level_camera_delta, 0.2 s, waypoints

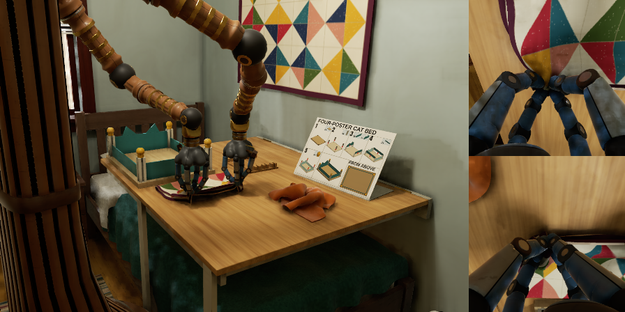R 26 582 1586, 0 100 0, -98 0 22, 7, tips 0 -4 179, 10 2 184, -1 22 178, -12 -2 176. L -155 581 1473, 0 100 0, 22 0 97, 8, tips 0 17 175, 18 1 178, 0 -11 178, -12 5 179. Base. Camera 645, 0 29 96, 100 -2 0

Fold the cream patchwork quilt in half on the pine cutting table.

R500496502500501499493t500525482i453497466m501466477r531501478 L500498499500502500492t500483489i464499476m500534474r536496473 B500500500
